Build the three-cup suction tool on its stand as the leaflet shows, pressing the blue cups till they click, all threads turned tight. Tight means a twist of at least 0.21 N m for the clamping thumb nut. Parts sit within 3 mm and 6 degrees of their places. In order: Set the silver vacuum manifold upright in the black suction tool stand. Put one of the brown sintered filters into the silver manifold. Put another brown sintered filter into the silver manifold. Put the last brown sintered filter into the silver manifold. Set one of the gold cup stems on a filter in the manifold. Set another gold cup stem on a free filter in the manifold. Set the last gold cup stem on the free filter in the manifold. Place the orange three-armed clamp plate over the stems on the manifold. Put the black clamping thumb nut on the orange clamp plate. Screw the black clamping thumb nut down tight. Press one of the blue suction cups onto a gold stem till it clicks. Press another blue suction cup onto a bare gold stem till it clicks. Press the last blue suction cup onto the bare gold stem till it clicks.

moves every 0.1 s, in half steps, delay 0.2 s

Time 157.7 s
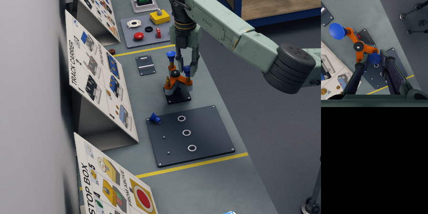C542 R500705516499600500593501464029e559662450

hold
R500506500
R500498500
R500496500
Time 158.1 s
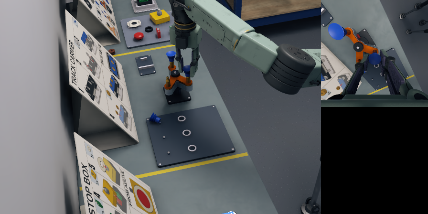C542 R500705516500600500593500463028e559662450

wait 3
R500498500500500500510
R499500498
hold
hold
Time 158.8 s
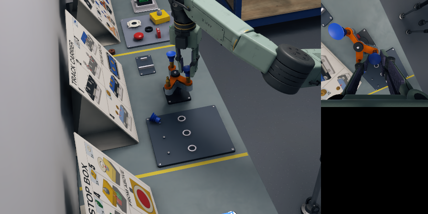C542 R500705516500600500593500463030e559662450

R501498502500500500508
R501482502
R500466500
R496466497499494498500
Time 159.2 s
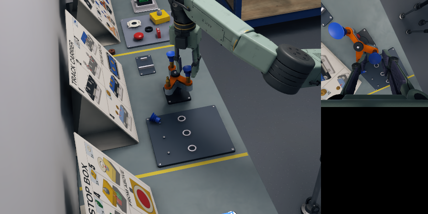C542 R500704516500600500593500463045e559662450

R490472494499488498500
R474474484498472496500
R462476472496456495500
R448488463495446494500
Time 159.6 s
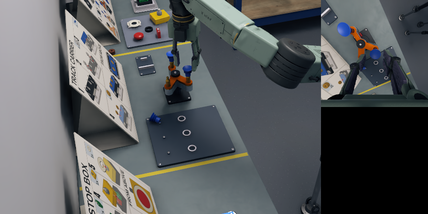C542 R498697515501600500595499470046e559658453

R441504457493442495500
R442522459491440495500
R443534461491438495500
R447542464491440495500
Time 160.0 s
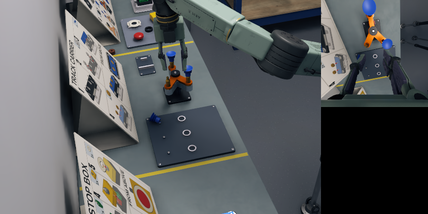C542 R487696507506600497599494511046e554657460

R449550465489440496500
R455556467488438497500
R459560471488440497500
R465562475487442500500
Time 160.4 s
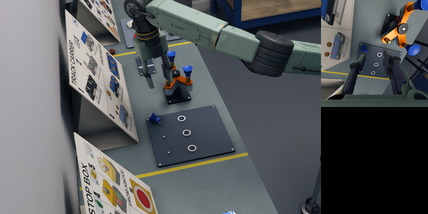C542 R476705499513599494583492555046e548662466

R472564480487446500500
R482554486488456499500
R490538494491470500500
R496520500496484500500
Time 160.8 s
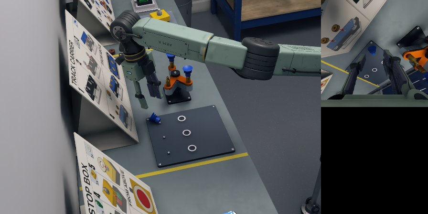C542 R469718494518598492553497585046e542668470

hold
hold
hold
R501512497501500502496
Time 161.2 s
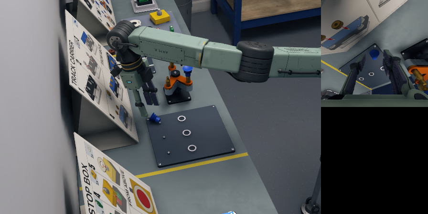C542 R468722494519598491544500590046e542670470

R501526497
R499530498
R498530501
R501526502
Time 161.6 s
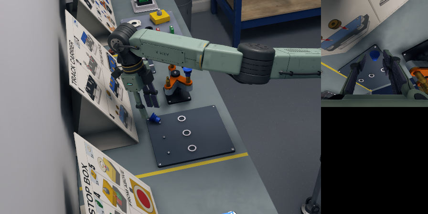C542 R468725493519598491544500590042e542671468

R502524499
R500514500
hold
hold
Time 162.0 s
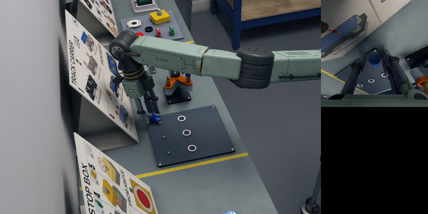C542 R468731493519598491544500590042e542673467

R500498500500500500460
R500500500500500500460
R500500500500500500460
hold
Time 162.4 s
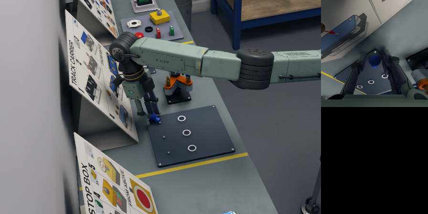C542 R468731493519598491544500590039e542673468

hold
hold
hold
hold
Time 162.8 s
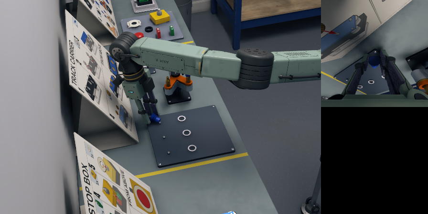C542 R468731493519598491544500590029e542673467

hold
hold
R500484500
R500468500501502502500
R500464500510506511500
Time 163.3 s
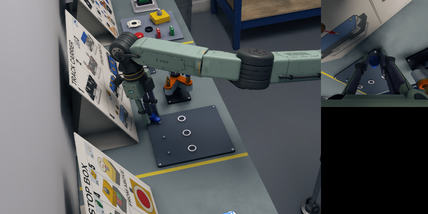C542 R468731493519598491544500590029e542673468

R500468500520512519500
R501468502526516521500
R502466504526516521500
R503466505525514523500
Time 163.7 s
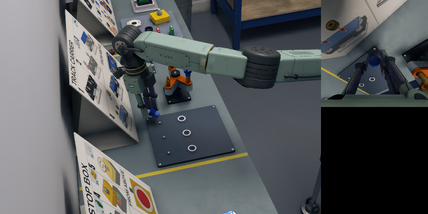C542 R468723493509600500550496587029e548669460

R503466505525514523500
R505468506527516523500e542502450
R506470508526516521500e543508452
R508470507526516521500
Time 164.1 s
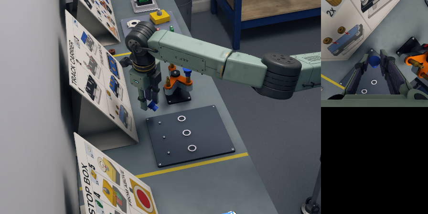C542 R469716495493598518561490579029e557668448

R511468508527516523500
R512470510527514523500
R512470510524514522500
R512472510524516522500
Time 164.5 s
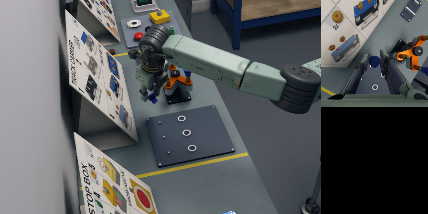C542 R471709497480590538571487569029e566673438

R515472513526516521500
R516474514527516523500
R516474514525516523500
R519476515525516523500
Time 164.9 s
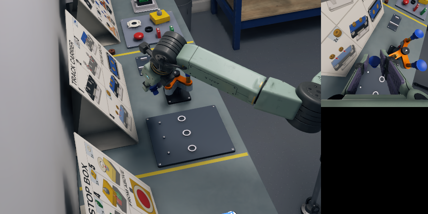C542 R474703499471578556581488558029e572682430

R520476517527516523500
R520480519526516521500
R521482521523514520500
R524486526520512517500
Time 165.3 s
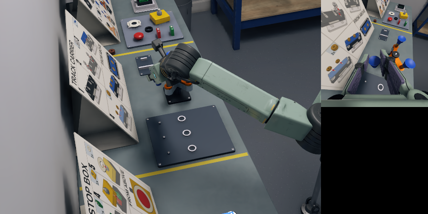C542 R478697503466560572588494546029e576695426

R526492530515510513500
R524504531
R519512529
R510510520
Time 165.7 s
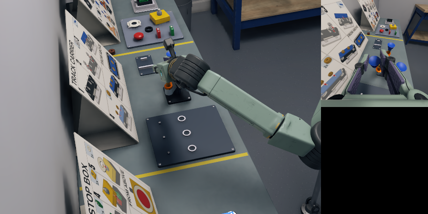C542 R483695508466546582592499539029e579705424

hold
hold
hold
R501508502499500503500
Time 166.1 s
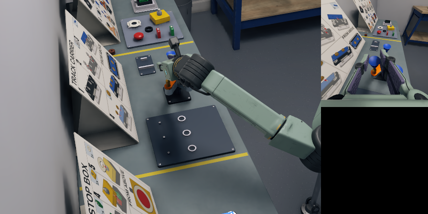C542 R485697512467546582592498538029e579705424

R503518501496500506500
R503520501
R500516500
R500514500
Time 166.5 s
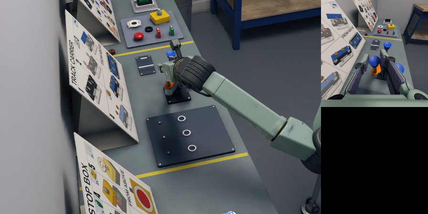C542 R485700512465546582592501538029e580707424

R500512500
hold
hold
R500500500
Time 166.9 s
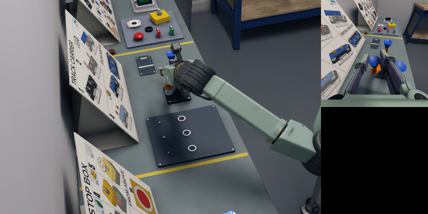C542 R485702512465547581592501538029e580708424

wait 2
R500506500
R500512500
R499512503
R499512503
hold
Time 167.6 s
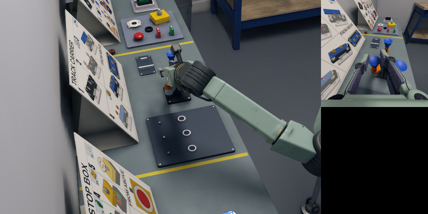C542 R485703512465546582592502538029e581709424

hold
R499516503
R499518503
R497520504
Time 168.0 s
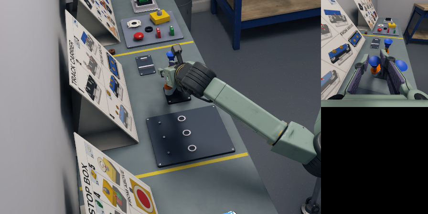C542 R485703512465546582592502539029e581710424

R497522504
hold
hold
R499514503
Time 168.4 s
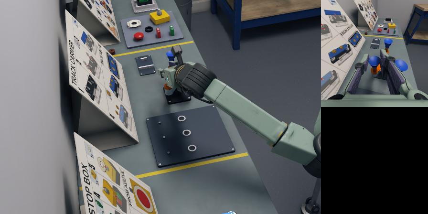C542 R485703512465545582592502539029e581710424

R501508502
R500502500
R500496500
hold
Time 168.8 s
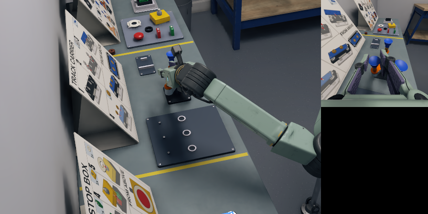C542 R485703512465546582592502539029e581710424

hold
hold
R502500499500500500513
hold
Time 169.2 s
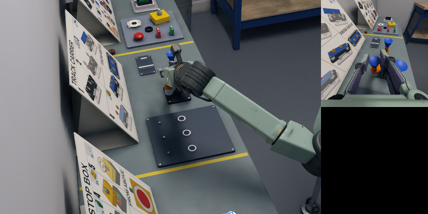C542 R485703512466547581592501538029e580709424

hold
hold
R499500498
R505490487
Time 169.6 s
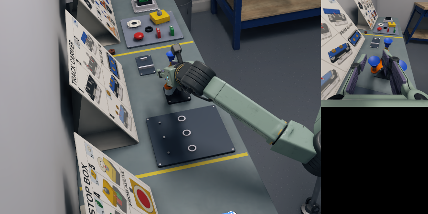C542 R485703512465547581592501538042e581709424

R512480474
R517476463
R518474460
R517466454
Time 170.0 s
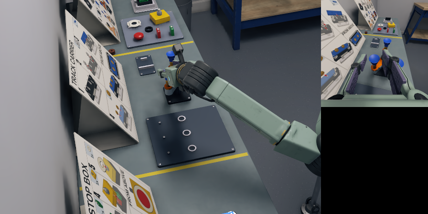C542 R487699507465547581592501538042e583708423

R519460453
R522454449
R522454449
R517462458
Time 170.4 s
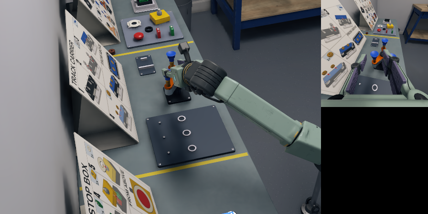C542 R492691497465547581592501539042e588705420

R512472470
R506486486
R501496497
hold
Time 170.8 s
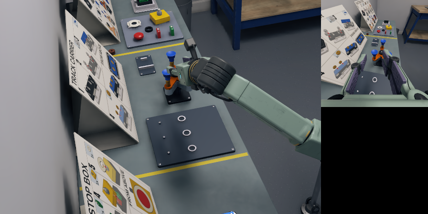C542 R495685490465547581592501539042e591702420

hold
hold
hold
hold
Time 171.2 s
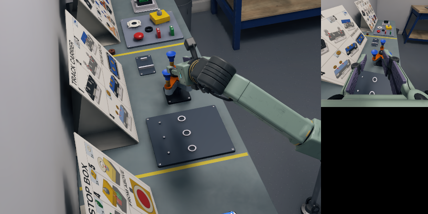C542 R495684490466547581592501538042e590702420

hold
hold
hold
hold
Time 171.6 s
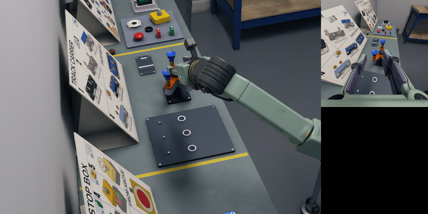C542 R495685490466547581592501538042e590702420

done
